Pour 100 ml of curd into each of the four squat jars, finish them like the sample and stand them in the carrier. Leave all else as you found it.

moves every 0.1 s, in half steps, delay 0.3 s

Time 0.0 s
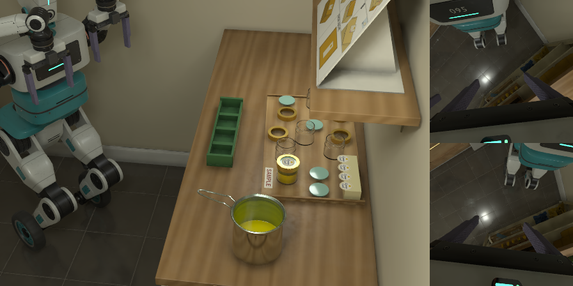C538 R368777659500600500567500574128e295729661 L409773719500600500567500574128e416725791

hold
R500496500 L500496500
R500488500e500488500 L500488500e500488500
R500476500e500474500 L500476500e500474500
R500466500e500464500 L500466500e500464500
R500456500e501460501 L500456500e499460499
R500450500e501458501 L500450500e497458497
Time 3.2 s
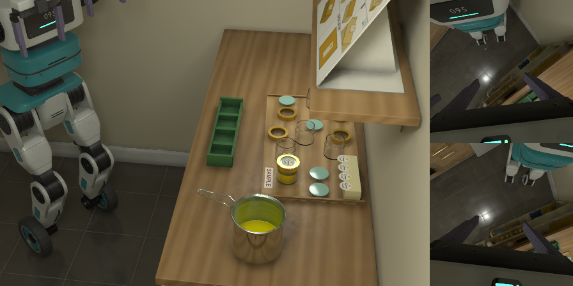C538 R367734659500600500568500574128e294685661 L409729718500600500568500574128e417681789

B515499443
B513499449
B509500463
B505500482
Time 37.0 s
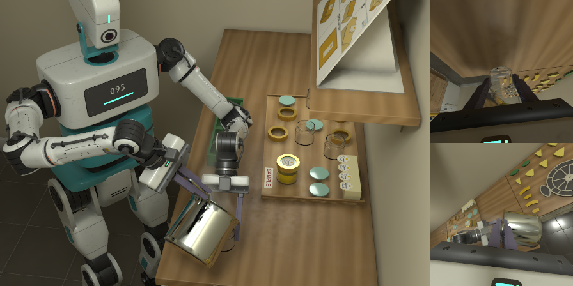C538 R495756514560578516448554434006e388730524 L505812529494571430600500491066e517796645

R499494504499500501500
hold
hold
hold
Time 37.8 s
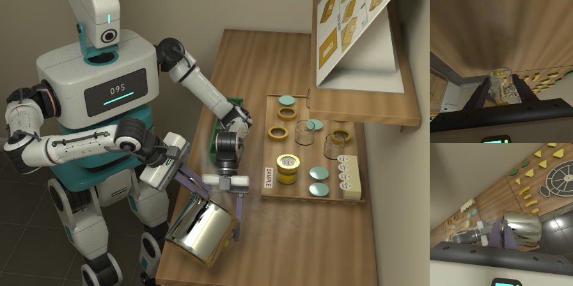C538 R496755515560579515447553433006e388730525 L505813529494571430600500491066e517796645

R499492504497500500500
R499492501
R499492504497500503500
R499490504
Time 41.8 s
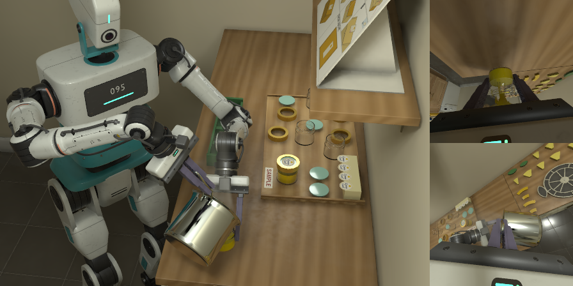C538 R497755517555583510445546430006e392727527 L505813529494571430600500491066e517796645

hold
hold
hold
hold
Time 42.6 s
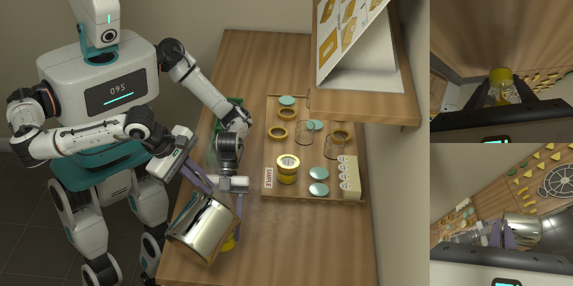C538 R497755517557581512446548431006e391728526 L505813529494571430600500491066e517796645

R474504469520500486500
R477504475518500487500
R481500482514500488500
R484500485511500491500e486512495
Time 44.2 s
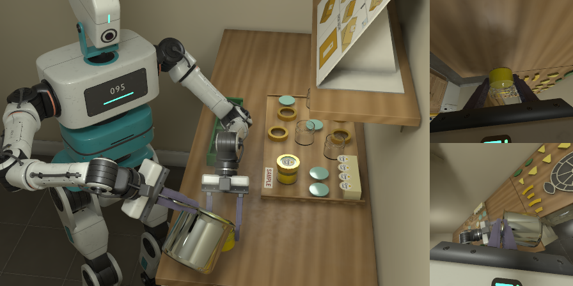C538 R488759506570565529457572445006e379740521 L505813529494571430600500491066e517796645

L519498527
L522500538
L509500539500504500500
L469504526500512500500
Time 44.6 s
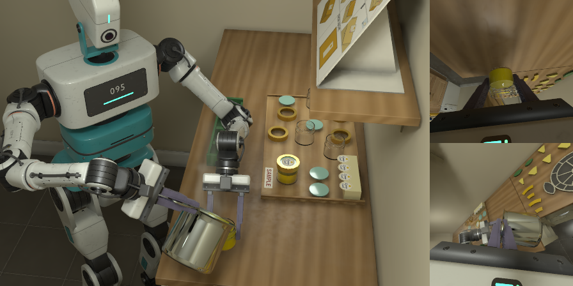C538 R488759506570565529457572445006e379740521 L507813532494571430600500492066e519796647

L425508511500518500500
L401512505500520500500
L402512503500520500500
L411516503500518500500
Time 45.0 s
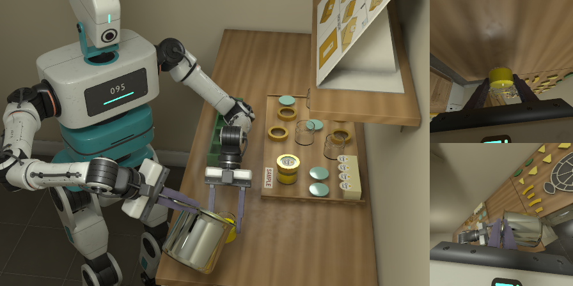C538 R489759506570565529457572445006e379740521 L501814537488571431599500484066e519797652

L425520503500516500500
L456532502
L486538503
L497532503499500501500
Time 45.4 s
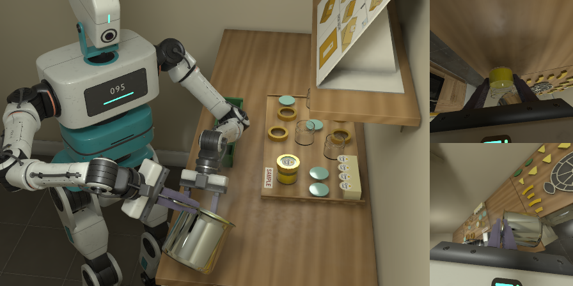C538 R488759506570565529457572445006e379740521 L480819538479571433595500470066e514801649

L501520501499500501512
L501510501
hold
hold
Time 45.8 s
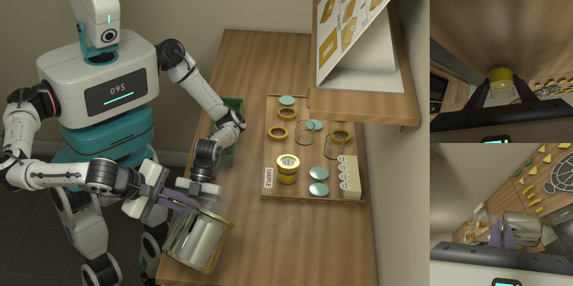C538 R489759506570565529457572445006e379740521 L480825538478571433595501469066e513804651

hold
hold
hold
hold
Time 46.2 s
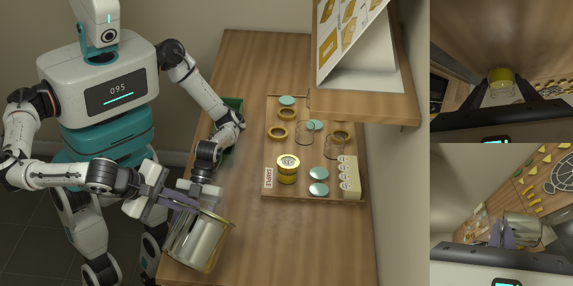C538 R488759506570565529457572445006e379740521 L480826538478571433595501469078e513804652

hold
hold
hold
hold
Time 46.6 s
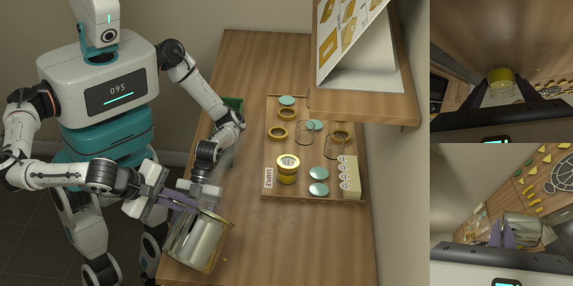C538 R488759506570565529457572445006e379740521 L480826538478571433595501469078e513804652

hold
hold
L502482510
L505466521
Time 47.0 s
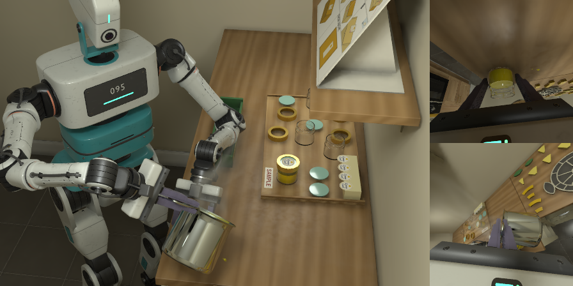C538 R488759506570565529457572445006e379740521 L480826538478571433595501469078e513804652

L509452528
L511444535500500500508
L522442541500498500500
L533450546500496500500
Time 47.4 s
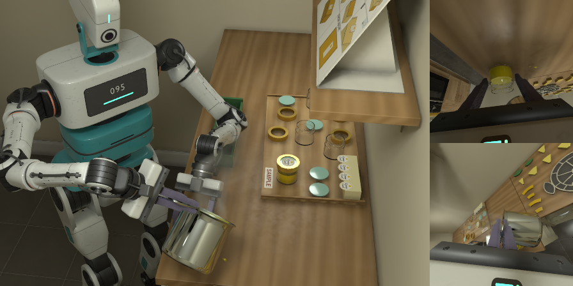C538 R488759506570565529457572445006e379740521 L481819542478571433595500469078e515802653

L553466557500492500500
L571484568500488500500
L578490572500486500500
L578492572500486500500
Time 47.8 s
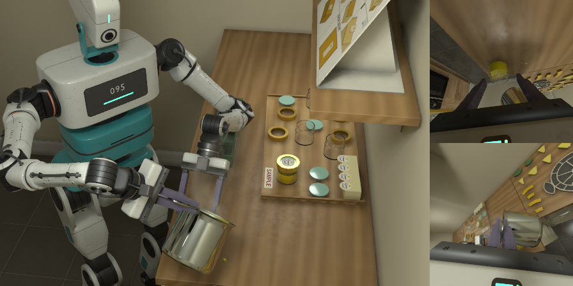C538 R488759506570565529457572445006e379740521 L489809552481571432596500473086e521797661

L578492572501486499500
L579490574501486499500e506460595
L580490572500486500500
L579492574500486500500
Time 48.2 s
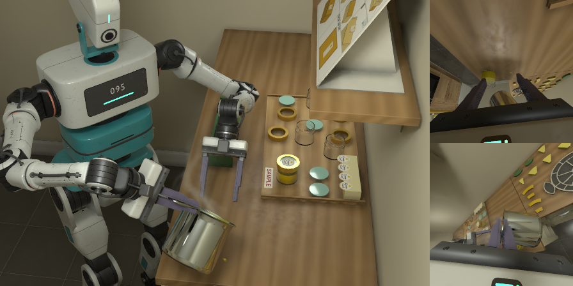C538 R488759506570565529457572445006e379740521 L507807568489571430599500484086e526791683

R499494501 L579492574500486500500
L578492572500486500500e486434587
L576492571500486500500e474460570
L576492568500486500500e464500552
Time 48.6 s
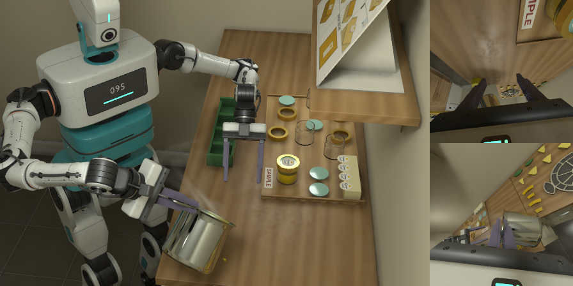C538 R489759506570565529457572445006e379740521 L524805584496571429600500495086e525777705

L579494571501486499500
L581500575501486499500
L581502578500484500500
L581502578500484500500
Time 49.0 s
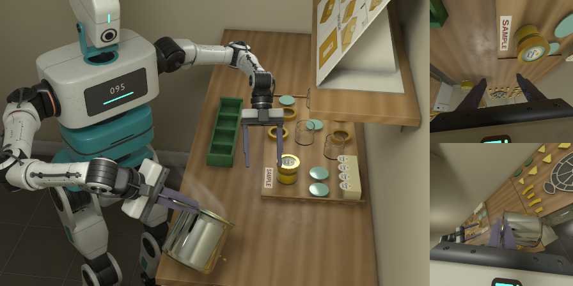C538 R489759506570565529457572445006e379740521 L541803600503571429600500505086e518775717

L579504576503484500500
L581506575503484500500
L582506576500484500500
L579506576500484500500
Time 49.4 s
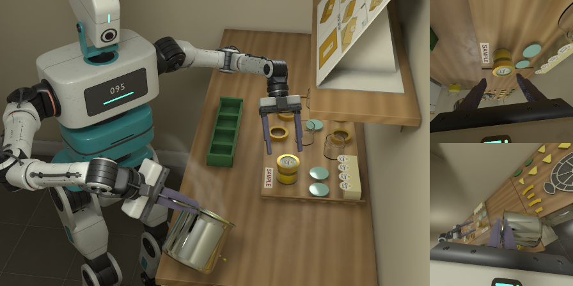C538 R489759506570565529457572445006e379740521 L559803616511570430599500515086e510782720

L579506576501486501500e499496504
L581506575501486499500e504488504
L579508574501484499500
L575510572501484499500
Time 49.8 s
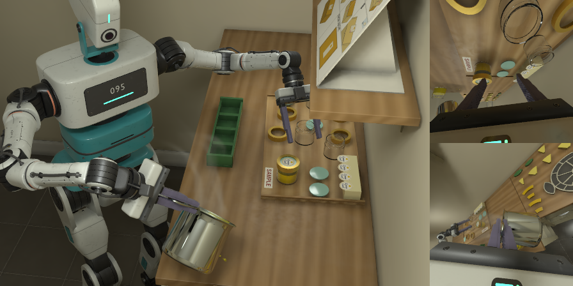C538 R489759506570565529457572445006e379740521 L577804633518570431597501526086e508783721

L559510557500488500500
L540510539500492500500
L520506519
hold
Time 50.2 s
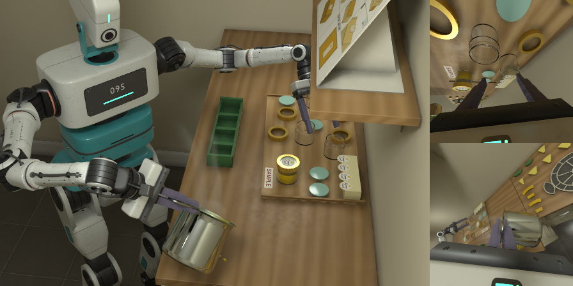C538 R489759506570565529457572445006e379740521 L593806647525570433593500536086e510782721

L500500503
hold
hold
hold
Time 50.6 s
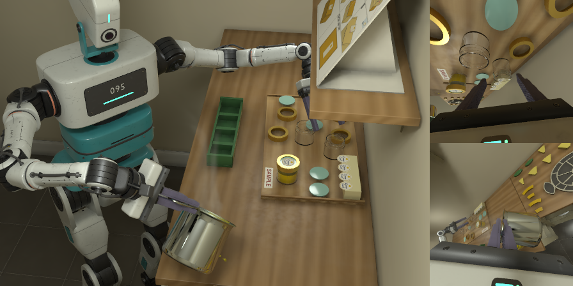C538 R489759506570565529457572445006e379740521 L596807650526570434593500537086e511781720

hold
L503514491
L508530483
L512542476
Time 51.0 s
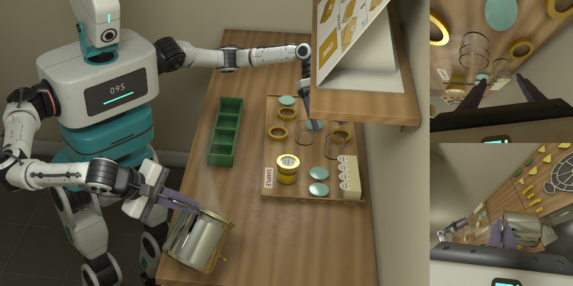C538 R489759506570565529457572445006e379740521 L596807650526571434593500537086e511781720

L514548471
L512544473
L511536477
L510530479
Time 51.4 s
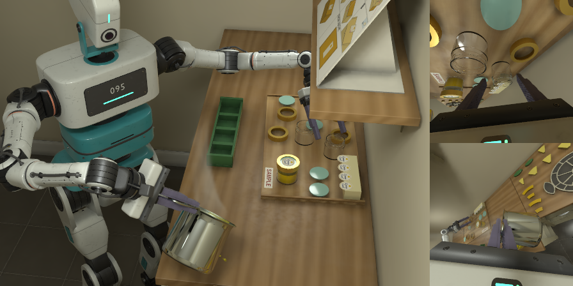C538 R489759506570565529457572445006e379740521 L599817644526571434593500537086e512782718

L508526480e508498491
L503514489
hold
hold
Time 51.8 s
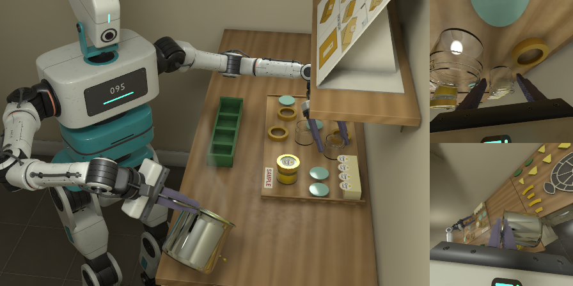C538 R489759506570565529457572445006e379740521 L600823639526571434593500537086e515783715

L501500501500500500472
L501500501
L499498501
hold
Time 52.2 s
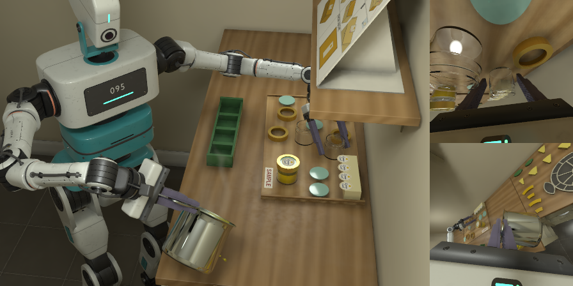C538 R489759506570565529457572445006e379740521 L601824639526571434593500537086e515783715

hold
hold
hold
hold
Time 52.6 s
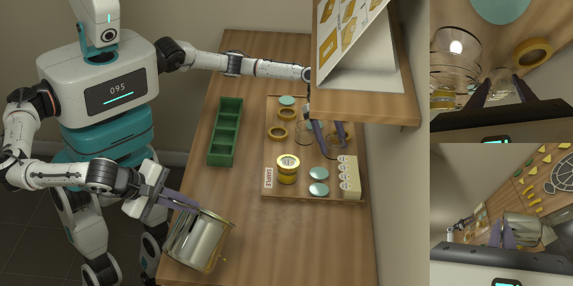C538 R489759506570565529457572445006e379740521 L601824639526571434593500537066e515783715

L500500500500500500490
L500496500
R499494501 L500480500
R499496501500502500500 L497460497
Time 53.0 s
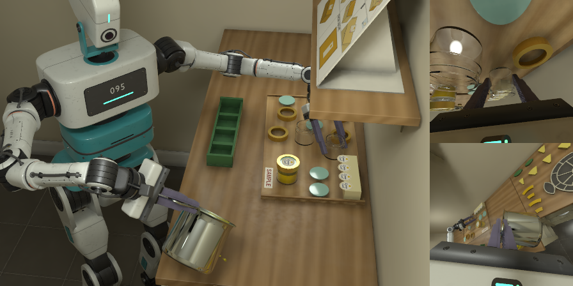C538 R489759506570565529457572445006e379740521 L601824639526571434593500537066e515783715

L487436488
L476422476500504500500
L455438454500508500500
L438462432500510500500
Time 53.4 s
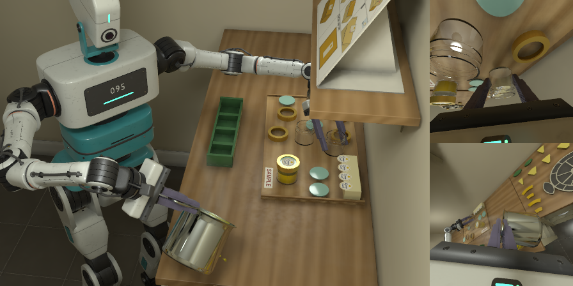C538 R489759506570566528456571445006e379740521 L599813637526571434593500537066e516780716

L431474422500510500500
L431474422497512500500e511484497
L431476422497512500500
L429478423499512501500
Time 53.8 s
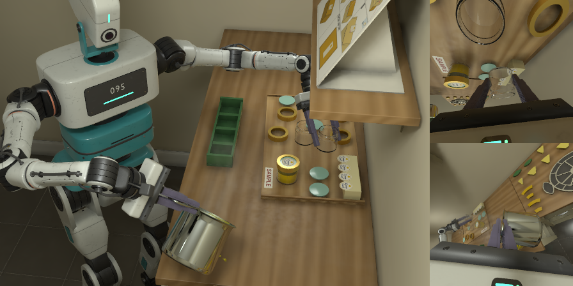C538 R489759506570565528456571445006e379740521 L588806624522572434595499532066e517777716

L429484421499512501500
L428492419497512500500
L429498421497512500500
L429500423499512501500
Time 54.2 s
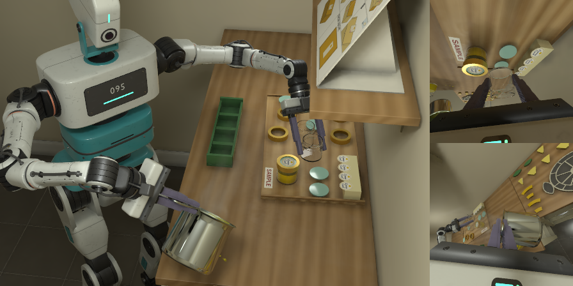C538 R489759506570565528456571445006e379740521 L570801604515571432598500522066e522771714

L431506422500512500500
L429512421499512499500
L428512419497512500500
L429512421497510500500
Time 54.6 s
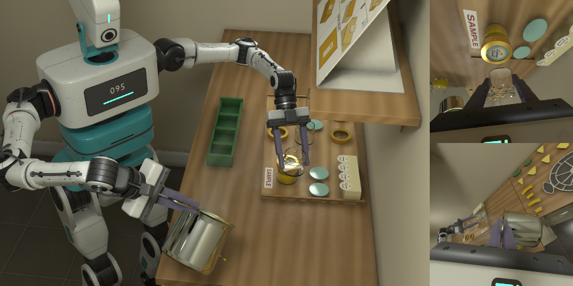C538 R489759506570565528456571445006e379740521 L557802589510572431599500515066e528769706

L431514422500510500500
L429514423500512500500
L429514423497512500500
L431514422497510500500
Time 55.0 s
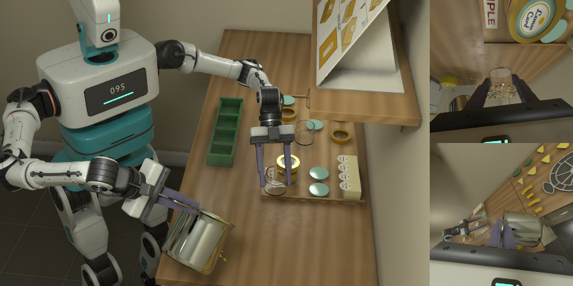C538 R489759506570565528456571445006e379740521 L541806571505571430600500507066e529782689

L429516423500510500500
L429514423500512500500
L432514426500510500500
L435512429500508500500
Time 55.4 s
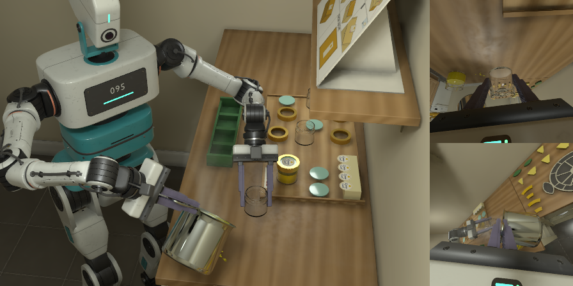C538 R489759506570565528456571445006e379740521 L525810553499571430600500498066e527790671

L442506436497506500500
L452500443
L462496453
L470496465
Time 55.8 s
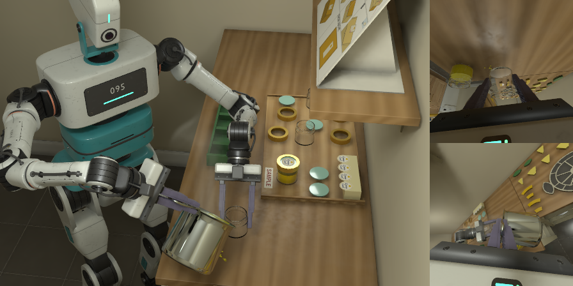C538 R489759506570565528456571445006e379740521 L511813537494571430600500491066e523793654

L483498483500500500500
hold
hold
hold
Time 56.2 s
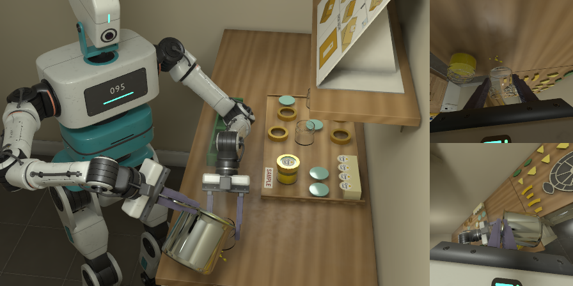C538 R489759506570565528456571445006e379740521 L505813529494571430600500491066e519794645

hold
hold
hold
hold
